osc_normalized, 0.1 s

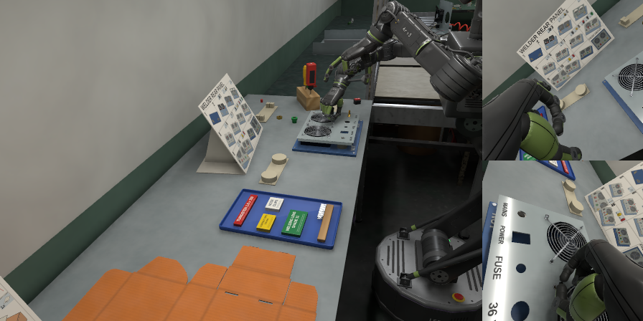R 493 -22 66, -3 6 -100, 50 86 4, 0, tips 18 35 106, 19 54 108, 6 43 70, -10 41 62, -21 40 56. L 403 267 329, -1 -1 -100, -100 1 1, 61, tips 14 -6 125, 19 -31 88, 4 -132 119, -9 -33 68, -19 -34 62. Base. Camera 315 1497 690, 33 -82 -47, -94 -34 -7

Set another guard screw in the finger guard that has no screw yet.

[0.002, 0.000, -0.014, 0.000, 0.000, 0.000, 0.99, 0.000, 0.000, 0.000, 0.000, 0.000, 0.000, 0.000, 0.000, 0.000, 0.000, 0.000, 0.000, 0.000, 0.000, 0.000, 0.000, 0.000, 0.000, 0.000, 0.000, 0.000, -0.27, 0.000, 0.000, 0.000, 0.000, 0.000, 0.000, 0.000, 0.000, 0.000, 0.000, 0.000, 0.000, 0.000, 0.000, 0.000, 0.000, 0.000, 0.000]
